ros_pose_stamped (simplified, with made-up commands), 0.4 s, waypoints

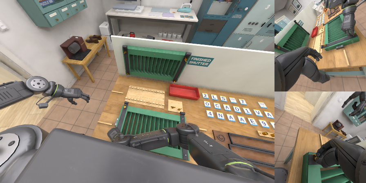R 181 172 71, 0 0 -100, 53 85 0, 0, tips 12 32 103, 20 45 105, 5 46 105, -8 36 47, -19 35 43. L 304 395 211, 0 0 -100, -51 86 0, 53, tips 13 -6 104, 20 -72 105, 6 -72 105, -8 -34 55, -18 -33 50. Base. Camera 123 19 688, 56 13 -82, 22 -98 0
right_pose: {position: {x: 0.1812, y: 0.1720, z: 0.0707}, orientation: {x: 0.275, y: 0.961, z: -0.001, w: 0.001}}
right_gripper: {position: 0.0004}
right_thumb: {thumb_x: 0.0124, thumb_y: 0.0323, thumb_z: 0.1032}
right_index: {index_x: 0.0197, index_y: 0.0449, index_z: 0.1047}
right_middle: {middle_x: 0.0052, middle_y: 0.0457, middle_z: 0.1054}
right_ring: {ring_x: -0.0081, ring_y: 0.0363, ring_z: 0.0472}
right_little: {little_x: -0.0186, little_y: 0.0346, little_z: 0.0429}
left_pose: {position: {x: 0.3035, y: 0.3950, z: 0.2112}, orientation: {x: -0.267, y: 0.964, z: 0.001, w: 0.001}}
left_gripper: {position: 0.0535}
left_thumb: {thumb_x: 0.0127, thumb_y: -0.0060, thumb_z: 0.1045}
left_index: {index_x: 0.0200, index_y: -0.0721, index_z: 0.1055}
left_middle: {middle_x: 0.0057, middle_y: -0.0721, middle_z: 0.1051}
left_ring: {ring_x: -0.0079, ring_y: -0.0339, ring_z: 0.0552}
left_little: {little_x: -0.0178, little_y: -0.0328, little_z: 0.0499}
base: {forward: 0.0000, left: 0.0000, turn_left: 0.000}

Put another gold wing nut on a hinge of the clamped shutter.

right_pose: {position: {x: 0.1805, y: 0.1721, z: 0.0704}, orientation: {x: 0.275, y: 0.961, z: -0.001, w: 0.000}}
right_gripper: {position: 0.0286}
right_thumb: {thumb_x: 0.0124, thumb_y: 0.0180, thumb_z: 0.1042}
right_index: {index_x: 0.0199, index_y: 0.0596, index_z: 0.1049}
right_middle: {middle_x: 0.0050, middle_y: 0.0587, middle_z: 0.1049}
right_ring: {ring_x: -0.0081, ring_y: 0.0345, ring_z: 0.0521}
right_little: {little_x: -0.0176, little_y: 0.0327, little_z: 0.0489}
left_pose: {position: {x: 0.3033, y: 0.3951, z: 0.2112}, orientation: {x: -0.267, y: 0.964, z: 0.001, w: 0.001}}
left_thumb: {thumb_x: 0.0128, thumb_y: -0.0056, thumb_z: 0.1045}
left_index: {index_x: 0.0200, index_y: -0.0723, index_z: 0.1055}
left_middle: {middle_x: 0.0057, middle_y: -0.0716, middle_z: 0.1052}
left_ring: {ring_x: -0.0079, ring_y: -0.0339, ring_z: 0.0553}
left_little: {little_x: -0.0174, little_y: -0.0329, little_z: 0.0493}
base: {forward: 0.0000, left: 0.0001, turn_left: 0.000}
